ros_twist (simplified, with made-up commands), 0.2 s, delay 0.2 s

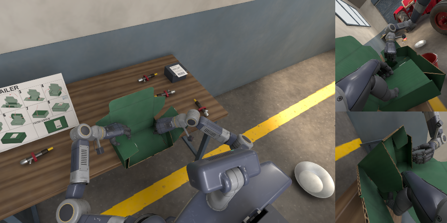R 546 -169 41, 65 -5 -76, 11 99 3, 0, tips 19 37 106, 21 52 108, 6 45 62, -10 43 56, -22 41 51. L 543 47 108, -2 -32 -95, 7 95 -32, 42, tips 16 -20 124, 21 -76 125, 4 -77 125, -12 -77 122, -28 -79 109. Base. Camera -49 333 1085, 48 -45 -75, -60 -79 9

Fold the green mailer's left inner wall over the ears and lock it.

right_twist: {linear: {x: -0.112, y: -0.021, z: 0.099}, angular: {x: 0.06, y: 0.55, z: 0.00}}
right_gripper: {position: 0.009}
right_thumb: {thumb_x: -0.005, thumb_y: -0.034, thumb_z: 0.000}
right_index: {index_x: -0.006, index_y: 0.058, index_z: 0.000}
right_middle: {middle_x: 0.000, middle_y: -0.005, middle_z: 0.020}
right_ring: {ring_x: 0.001, ring_y: -0.007, ring_z: 0.019}
right_little: {little_x: -0.003, little_y: 0.004, little_z: 0.007}
left_twist: {linear: {x: 0.000, y: 0.000, z: 0.000}, angular: {x: 0.00, y: 0.00, z: 0.00}}
left_gripper: {position: 0.052}
left_thumb: {thumb_x: -0.005, thumb_y: 0.007, thumb_z: 0.005}
left_index: {index_x: 0.000, index_y: 0.000, index_z: 0.000}
left_middle: {middle_x: 0.000, middle_y: 0.000, middle_z: 0.000}
left_ring: {ring_x: 0.000, ring_y: 0.000, ring_z: 0.000}
left_little: {little_x: 0.000, little_y: 0.000, little_z: 0.000}
cmd_vel: {linear: {x: 0.000, y: 0.000}, angular: {z: 0.00}}
